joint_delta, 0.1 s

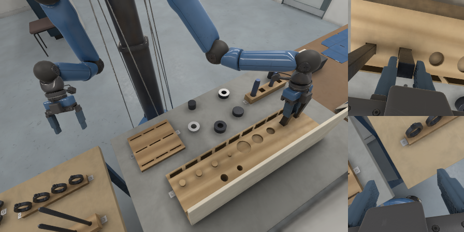R joints 11 -12 142 6 -100 -9, 416 -261 205, 50 0 -87, 0 -100 0, 94. L joints 47 32 74 5 -97 -27, 484 622 131, 16 6 -98, 33 -94 0, 29. Torso joints 781. Base. Camera 886 148 760, -62 0 -79, 15 98 -11

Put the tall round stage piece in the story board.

R500499501500500500500 L508501553501452496500 B500500500
